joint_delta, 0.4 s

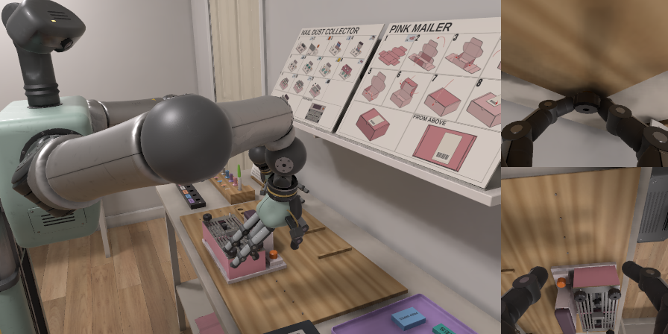R joints 129 60 -125 119 -68 23 -31, 463 -267 174, 1 25 -97, -100 1 0, 75, tips 0 -47 145, 23 102 129, 0 46 147, -23 102 129. L joints 89 28 -110 64 -57 -23 69, 766 301 30, 49 26 -84, -54 84 -5, 20, tips 0 21 145, 23 -99 132, 0 -16 146, -23 -98 133. Torso joints 664. Base. Camera 145 -936 614, 35 88 -32, 92 -39 -4

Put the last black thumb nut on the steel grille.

R502500501501498502501501t500500500i500500500m500500500r500501500 L534521487551494511498485t500493498i500510508m500508497r500508506 T498 B500500500
